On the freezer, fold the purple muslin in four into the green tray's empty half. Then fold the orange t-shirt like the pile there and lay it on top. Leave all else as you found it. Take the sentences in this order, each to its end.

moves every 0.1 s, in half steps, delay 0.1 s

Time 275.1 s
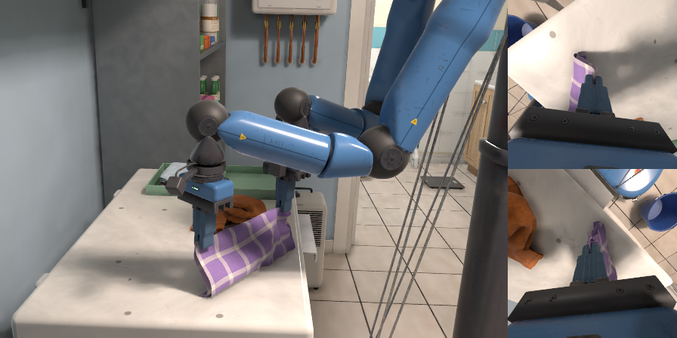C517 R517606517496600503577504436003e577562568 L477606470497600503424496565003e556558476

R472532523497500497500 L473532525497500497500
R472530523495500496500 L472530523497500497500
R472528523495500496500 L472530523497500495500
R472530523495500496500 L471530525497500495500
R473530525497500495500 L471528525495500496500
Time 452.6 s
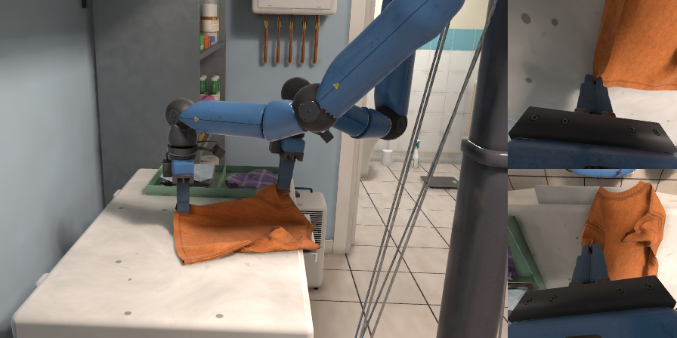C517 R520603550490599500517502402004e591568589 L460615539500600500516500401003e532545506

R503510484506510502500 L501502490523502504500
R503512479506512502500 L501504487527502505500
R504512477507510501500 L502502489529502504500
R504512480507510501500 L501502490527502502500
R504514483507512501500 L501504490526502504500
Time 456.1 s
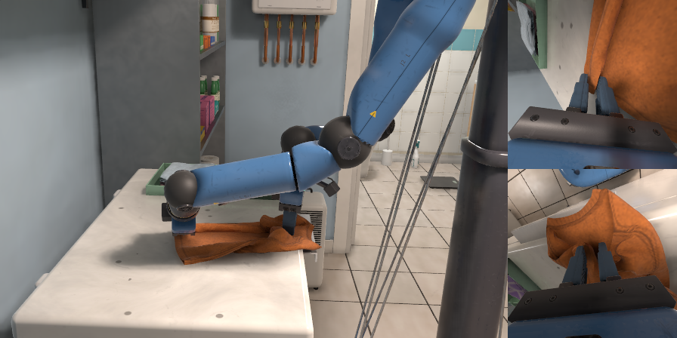C517 R523623532497597525482524405022e579566576 L461621528489564576509577436017e543557481

R501476490487494497500 L505478476
R502472491487492497500 L505474473
R502472491487490497515 L505476473498500499520
R500472497490488499500 L505474473487500497500
R499472502492488503500 L506472471474498496500
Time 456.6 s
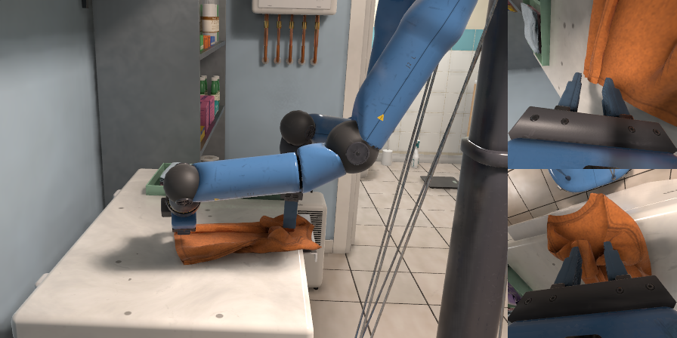C517 R523615529498599513491513401038e580567578 L463614520490568573510574433037e547559479

R499472504493490505500 L509472471468498494500
R499472504493490505500 L511472469468498494500
R497474503490488505500 L509472468468498494500
R497474503490488505500 L508472467468498494500
R497472503493488505500 L508472467468498494500
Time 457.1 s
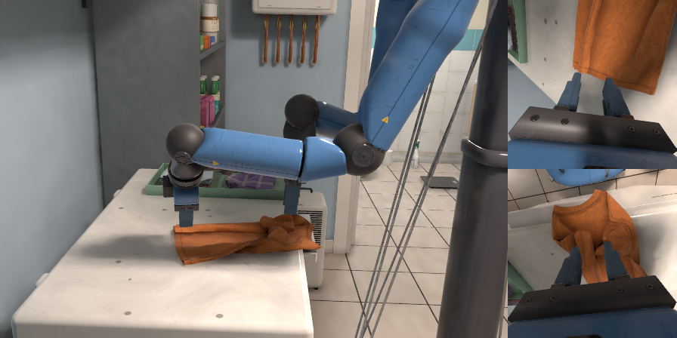C517 R523608530492600504501504400038e583567582 L465606512493587549515550415037e549560481

R497474503493488505500 L509474468468498494507
R497480503496492505500 L508482473473498495500
R497484503500494506500 L510492477476496495500
R499484502502496507500 L510498477476496495500
R499486502501496508500 L510498477476496495500
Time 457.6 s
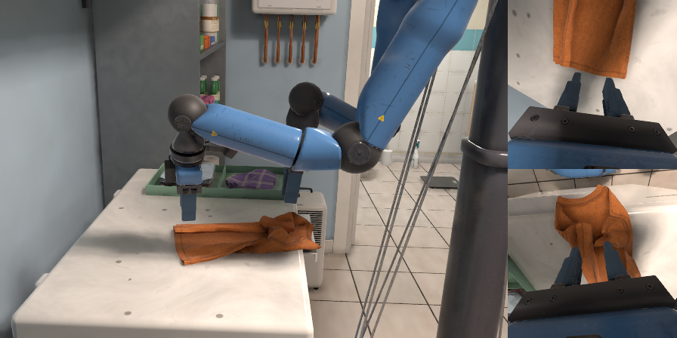C517 R522603531487599501508502400038e585567583 L467603505496596527519528406043e548559483

R499486502499496507500 L508496475476496495500
R500486503500496506500 L510496477474496496500
R499486504502496507500 L510496477474496496500
R497486503502496507500 L510496477477496496500
L505496485487498497500
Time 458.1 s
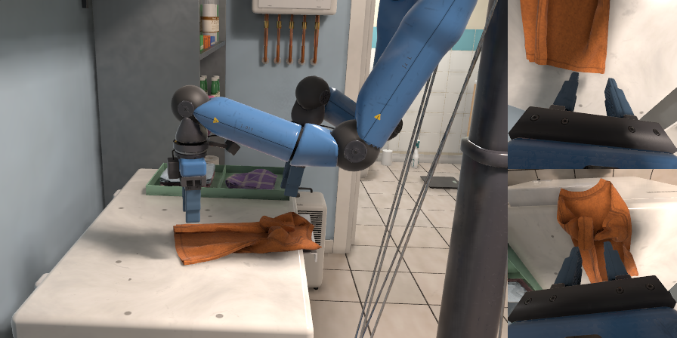C517 R521598532480598501512504401038e586568584 L470602497499600502524502403044e548559486

R500498500500498500500
hold
hold
L500520500500496500500
L500540500500492500500
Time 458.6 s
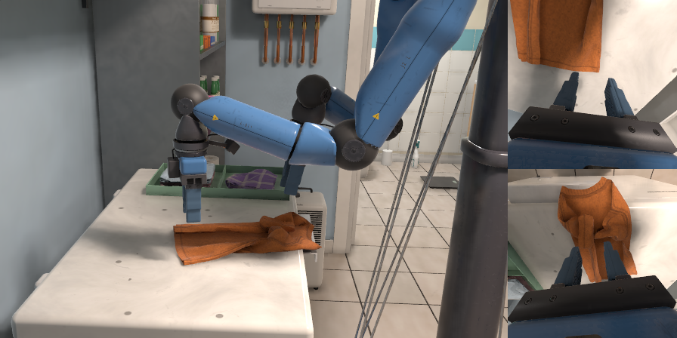C517 R521598532480598501513504401038e586568584 L470603497500600500525500403044e548559486

L498546499500490500500
L496544499499490502500
L497544500499492502500
L497544500500492500500
L498536499500492500500
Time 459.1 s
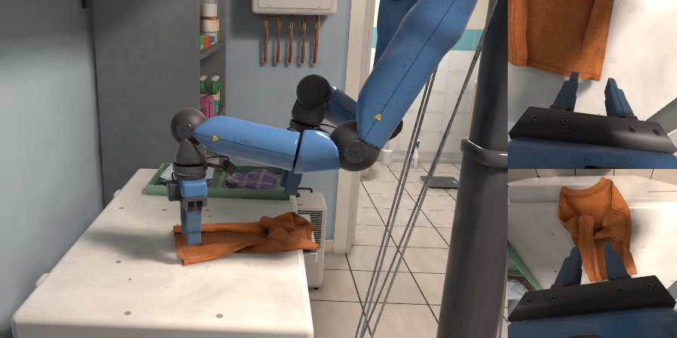C517 R521598532480598501513504401038e586568584 L469616497500600500533499406044e548559486

L500528500
L500526500502498501500
L500526500502498501500
L500524500500496500500
L500522500
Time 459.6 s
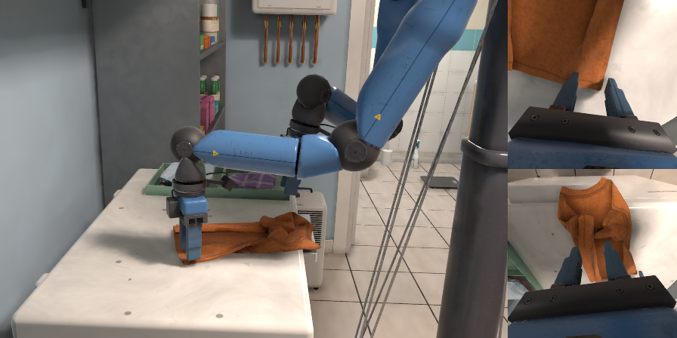C517 R521598532480598501513504401038e586568584 L469624497500600500537500407044e548559486

L500514500
hold
hold
hold
hold
L500502500
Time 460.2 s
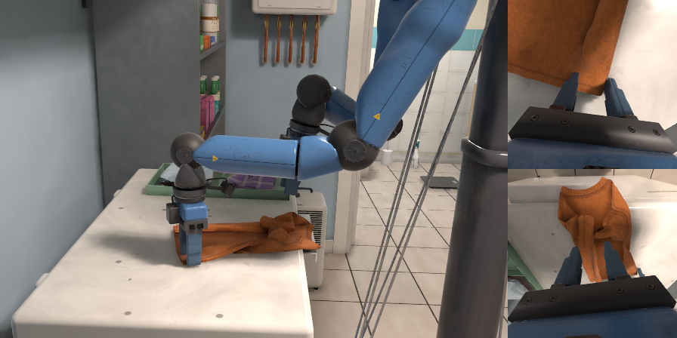C517 R521598532480598501513504401038e586568584 L469626497500600500537500407044e548559486

hold
L500502500
L500502500
L500504500
hold
hold
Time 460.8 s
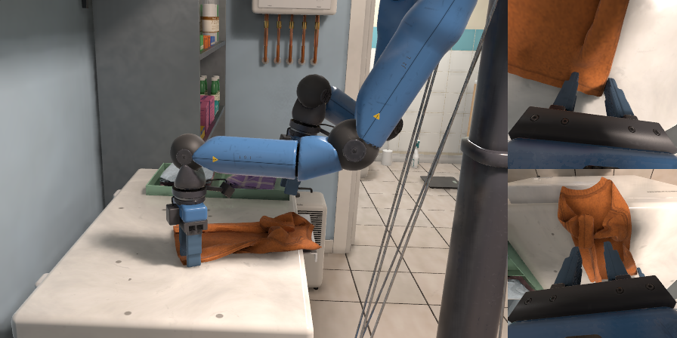C517 R522598532480598501513504401038e586568584 L469626497500600500537500407044e548559486

R500500500 L500504500
L500506500
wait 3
L501506498500498500491
hold
L500504500498500499500
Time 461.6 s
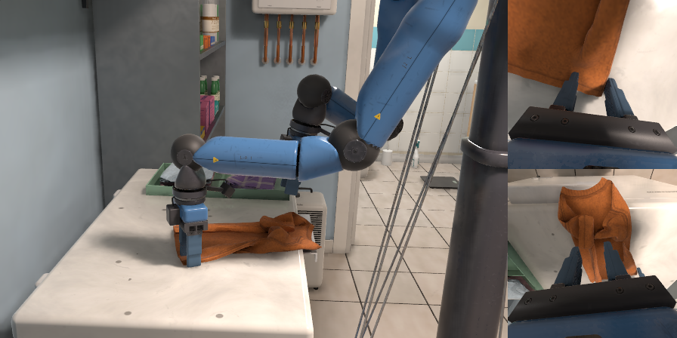C517 R522598532480598501513504401038e587568584 L469626497499600501538501407044e548559486

hold
L501506498
hold
L501506498498500499492
hold
hold
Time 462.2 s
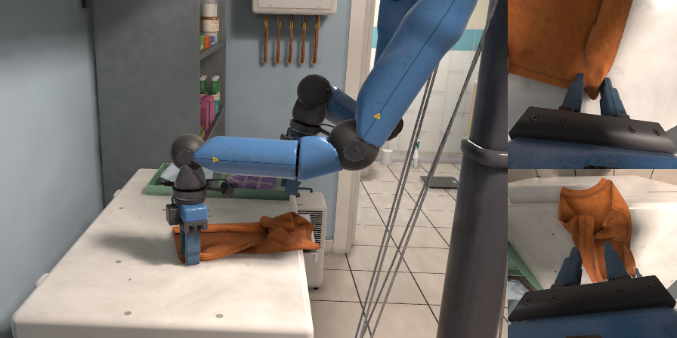C517 R522598532480598501513504401038e587568584 L469626497500600500537500407027e547559486

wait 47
L501506498500500500490
hold
hold
hold
hold
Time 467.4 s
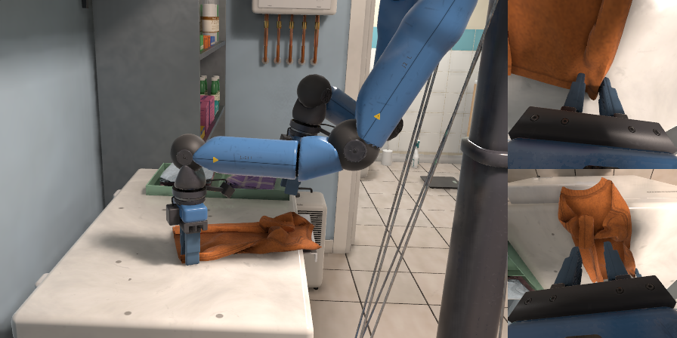C517 R522598532480598501513504401038e587568584 L469626497499600501537501407018e548559486

hold
L503506500498500499492
hold
L501506498498500499497
hold
